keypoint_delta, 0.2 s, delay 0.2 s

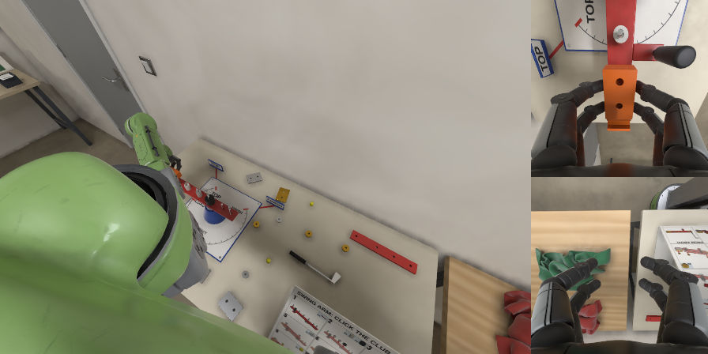R 514 621 -286, 0 100 0, -86 0 51, 60, tips 18 -38 146, 18 38 146, -18 38 146, -18 -38 146. L -428 681 549, 1 100 0, -53 1 -85, 34, tips 19 25 146, 18 -25 146, -18 -25 146, -18 25 146. Base. Camera 864, 0 79 61, 100 0 0

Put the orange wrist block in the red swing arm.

R500500500504500497497500502t500500500i500500500m500500500r500500500 L500510500508500512492501487t500481493i500528489m500528489r500473489 B500500500
